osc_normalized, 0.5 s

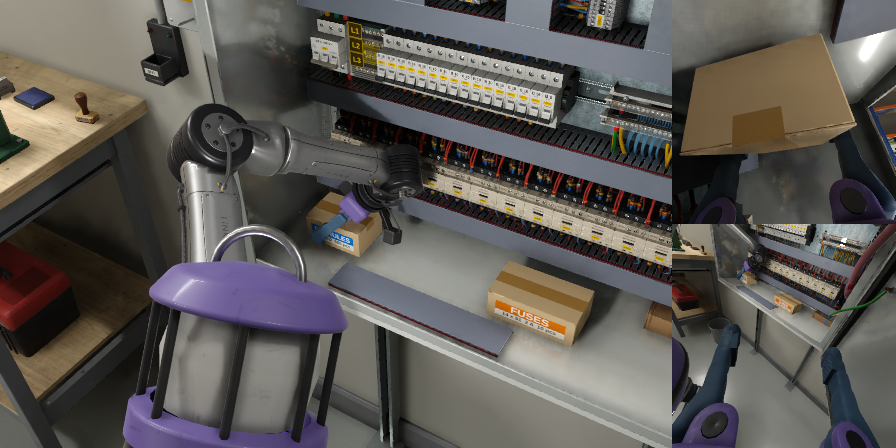R 421 -64 204, 14 96 -24, 99 -15 -3, 100. L 250 721 46, -46 49 -74, -71 -71 -4, 91. Camera 115 -292 889, 10 76 -64, 98 -19 -7

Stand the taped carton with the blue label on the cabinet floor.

[0.000, 0.000, 0.000, 0.000, 0.000, 0.000, -1.00, 0.017, -0.035, 0.039, 0.000, 0.000, 0.000, -0.78]
